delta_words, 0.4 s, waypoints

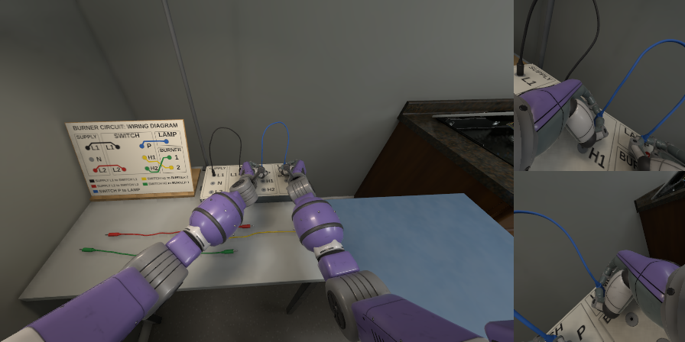R 112 505 556, -52 49 70, 78 -5 62, 1, tips 18 36 107, 18 57 108, 7 45 62, -10 43 55. L 24 504 535, 65 49 57, 66 0 -75, 1, tips 19 -35 107, 19 -56 107, 7 -45 62, -10 -43 56. Base. Head -3 44. Camera 570, 0 69 72, 100 0 0

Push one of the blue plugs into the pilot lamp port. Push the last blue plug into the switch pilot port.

R down 7 near 3 tipnear 6 tipright 5 close 1t502517490i504483487m500499501r500499501 L down 5 near 2 tipnear 5 tipleft 6 close 1t501482491i503517489m500500500r500500500 E500500
